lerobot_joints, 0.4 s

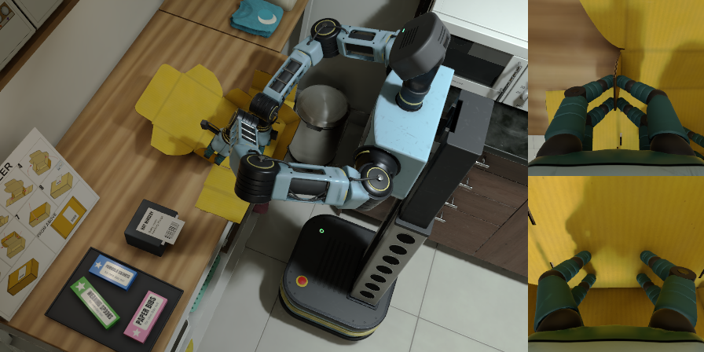R joints 73 13 -95 90 -107 81 -13, 418 16 17, 0 0 -100, 2 -100 0, 64, tips 19 -40 131, 19 40 131, -19 39 131, -19 -39 131. L joints 106 31 -127 105 -110 54 -6, 527 126 75, 40 1 -92, 1 -100 0, 0, tips 19 6 129, 19 -6 131, -19 -6 131, -19 6 131. Torso joints 738. Base. Camera 132 992 1520, 13 -51 -85, -92 -38 8
{"right_j1.pos": 72.7, "right_j2.pos": 13.5, "right_j3.pos": -95.0, "right_j4.pos": 89.8, "right_j5.pos": -107.2, "right_j6.pos": 81.0, "right_j7.pos": -12.8, "right_grip.pos": 57, "right_thumb_x.pos": 18.9, "right_thumb_y.pos": -40.4, "right_thumb_z.pos": 131.1, "right_index_x.pos": 18.6, "right_index_y.pos": 39.8, "right_index_z.pos": 130.8, "right_middle_x.pos": -18.6, "right_middle_y.pos": 39.0, "right_middle_z.pos": 131.0, "right_ring_x.pos": -18.6, "right_ring_y.pos": -38.6, "right_ring_z.pos": 131.1, "left_j1.pos": 106.4, "left_j2.pos": 30.8, "left_j3.pos": -127.0, "left_j4.pos": 105.2, "left_j5.pos": -110.0, "left_j6.pos": 53.9, "left_j7.pos": -6.1, "left_grip.pos": 0, "left_thumb_x.pos": 18.5, "left_thumb_y.pos": 6.1, "left_thumb_z.pos": 129.3, "left_index_x.pos": 18.6, "left_index_y.pos": -6.4, "left_index_z.pos": 130.7, "left_middle_x.pos": -18.6, "left_middle_y.pos": -6.1, "left_middle_z.pos": 130.6, "left_ring_x.pos": -18.6, "left_ring_y.pos": 6.5, "left_ring_z.pos": 130.7, "t1.pos": 738.1, "forward.pos": 0.0, "left.pos": 0.0, "turn_left.pos": 0.0}

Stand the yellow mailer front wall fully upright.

{"right_j1.pos": 72.0, "right_j2.pos": 13.5, "right_j3.pos": -95.5, "right_j4.pos": 89.2, "right_j5.pos": -107.7, "right_j6.pos": 80.3, "right_j7.pos": -13.2, "right_grip.pos": 62, "right_thumb_x.pos": 18.9, "right_thumb_y.pos": -43.5, "right_thumb_z.pos": 130.8, "right_index_x.pos": 18.6, "right_index_y.pos": 42.5, "right_index_z.pos": 131.4, "right_middle_x.pos": -18.6, "right_middle_y.pos": 42.7, "right_middle_z.pos": 130.8, "right_ring_x.pos": -18.6, "right_ring_y.pos": -42.8, "right_ring_z.pos": 131.0, "left_j1.pos": 105.7, "left_j2.pos": 31.9, "left_j3.pos": -126.5, "left_j4.pos": 108.0, "left_j5.pos": -115.4, "left_j6.pos": 54.9, "left_j7.pos": -2.0, "left_grip.pos": 0, "left_thumb_x.pos": 18.5, "left_thumb_y.pos": -10.9, "left_thumb_z.pos": 120.3, "left_index_x.pos": 18.6, "left_index_y.pos": 26.4, "left_index_z.pos": 106.3, "left_middle_x.pos": -18.6, "left_middle_y.pos": 9.9, "left_middle_z.pos": 121.7, "left_ring_x.pos": -18.6, "left_ring_y.pos": -9.6, "left_ring_z.pos": 121.7, "t1.pos": 737.2, "forward.pos": -0.1, "left.pos": 0.2, "turn_left.pos": 0.0}
